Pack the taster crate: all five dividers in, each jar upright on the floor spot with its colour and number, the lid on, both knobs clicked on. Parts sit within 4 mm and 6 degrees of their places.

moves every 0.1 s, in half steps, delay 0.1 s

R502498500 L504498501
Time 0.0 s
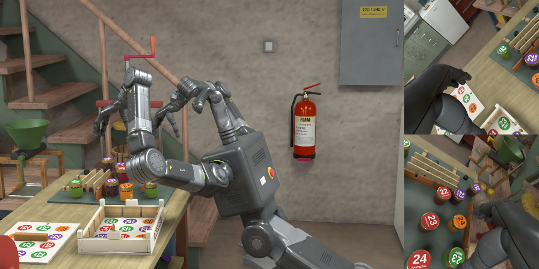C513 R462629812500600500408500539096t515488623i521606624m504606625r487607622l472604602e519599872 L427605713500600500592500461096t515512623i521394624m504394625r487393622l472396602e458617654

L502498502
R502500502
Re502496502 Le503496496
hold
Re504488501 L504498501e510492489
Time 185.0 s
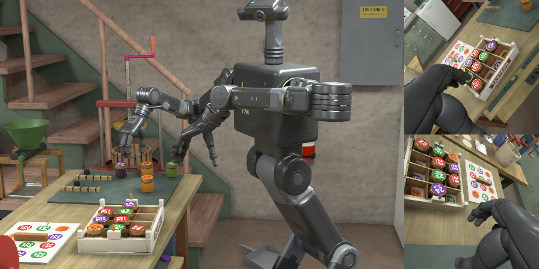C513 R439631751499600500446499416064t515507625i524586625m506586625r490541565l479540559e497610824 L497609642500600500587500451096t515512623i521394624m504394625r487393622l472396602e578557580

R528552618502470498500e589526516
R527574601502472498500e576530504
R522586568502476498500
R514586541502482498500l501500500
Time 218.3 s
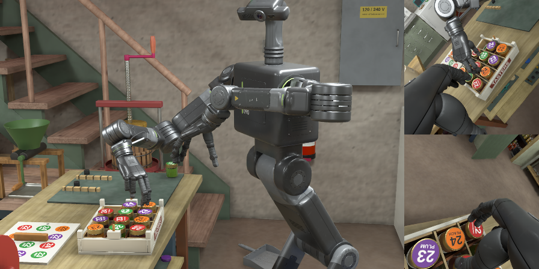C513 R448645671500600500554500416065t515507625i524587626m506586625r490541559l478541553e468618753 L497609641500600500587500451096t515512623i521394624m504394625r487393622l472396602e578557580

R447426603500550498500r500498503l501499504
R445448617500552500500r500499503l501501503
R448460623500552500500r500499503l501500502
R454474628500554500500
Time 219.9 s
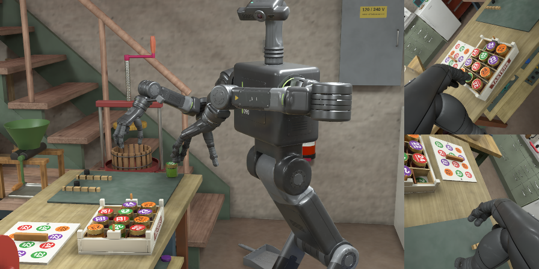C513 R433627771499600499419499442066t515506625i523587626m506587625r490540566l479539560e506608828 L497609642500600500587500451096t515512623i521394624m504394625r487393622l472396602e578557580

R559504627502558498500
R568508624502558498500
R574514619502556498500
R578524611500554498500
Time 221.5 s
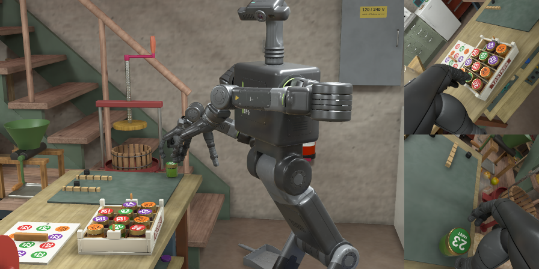C513 R468656825500600500408500539066t515506625i523587626m506587625r490540566l479539560e562633802 L497609642500600500587500451096t515512623i521394624m504394625r487393622l472396602e578557580

R498500500
R498510500
R498522498
R498532498
R498534498
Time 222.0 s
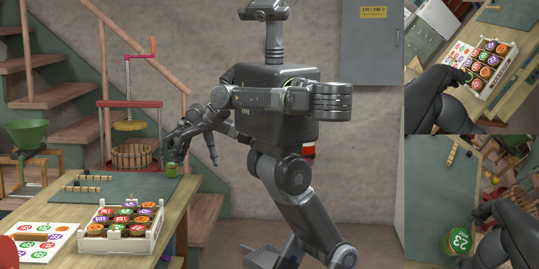C513 R468658825500600500408500539066t515506625i523587626m506587625r490540566l479539560e562634801 L497609642500600500587500451096t515512623i521394624m504394625r487393622l472396602e578557580

R500528498
R500518500
R498508500
hold
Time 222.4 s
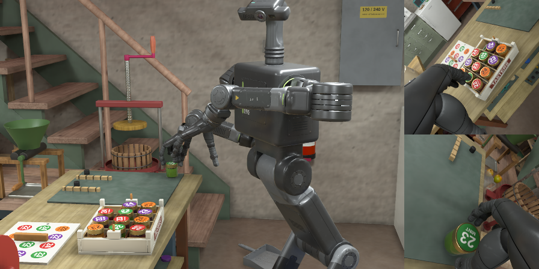C513 R468664825500600500408500539066t515506625i523587626m506587625r490540566l479539560e563635798 L497609642500600500587500451096t515512623i521394624m504394625r487393622l472396602e578557580

R498500498
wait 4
R496500497
hold
R496500497
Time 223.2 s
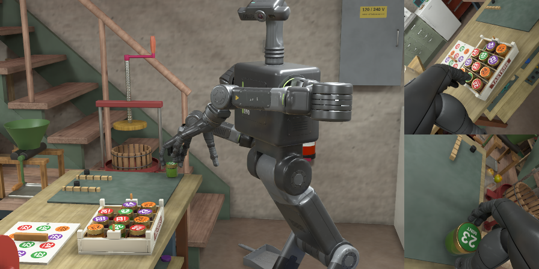C513 R468665825500600500408500539066t515506625i523587626m506587625r490540566l479539560e563635798 L497609642500600500587500451096t515512623i521394624m504394625r487393622l472396602e578557580

hold
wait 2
Rt500504500i500497500m500495500
hold
Rt500504500m500495500
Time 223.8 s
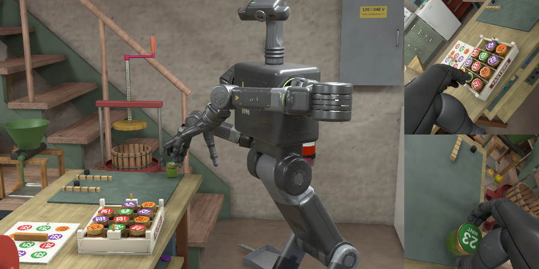C513 R467665825500600500408500539062t515508625i523586626m506585625r490540566l479539560e563635798 L497609642500600500587500451096t515512623i521394624m504394625r487393622l472396602e578557580

Rt500504500i500497500m500495500
Rt500504500i500496500m500495500
Rt500504500m500495500
Rt499504500i500496500m500495500
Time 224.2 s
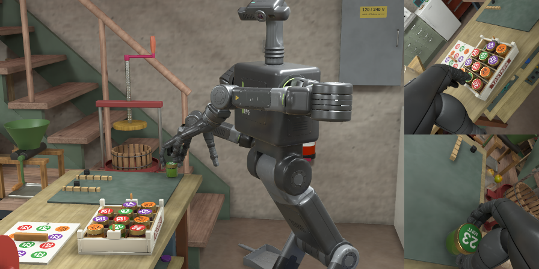C513 R467665825500600500408500539053t516513625i523582626m506579626r490540566l479539560e563635798 L497609642500600500587500451096t515512623i521394624m504394625r487393622l472396602e578557580

Rt499504500i500495500m501500500
Rt500499500m500501500
Ri500494500
Rt500503499i500498499m500497499
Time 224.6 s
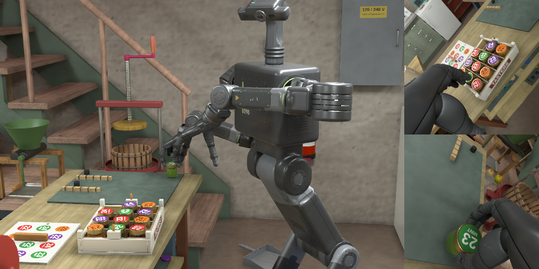C513 R467665825500600500408500539049t515514625i523578626m506578626r490540566l479539560e563635798 L497609642500600500587500451096t515512623i521394624m504394625r487393622l472396602e578557580

Rt501514498i500493499m500492498r500500498l500500498
Rt501524496i499490498m500488497r500500497l501500497
Rt502527495i499487498m500488497
R498490498t502527494i499486497m500487496r500500497l501501497
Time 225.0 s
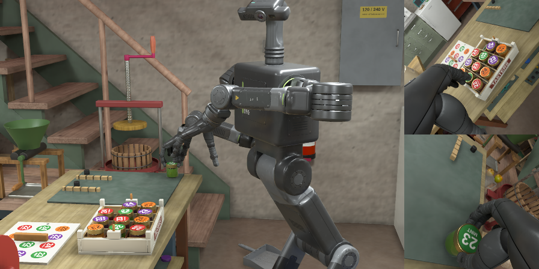C513 R467665825500600500408500539045t515516624i524576625m506576625r490540563l479539558e563635798 L497609642500600500587500451096t515512623i521394624m504394625r487393622l472396602e578557580

R498472498r500500497
R495450495500496500500i498486497l500500498
R486426488500490500500r500500497l500500498
R468416471502484500500
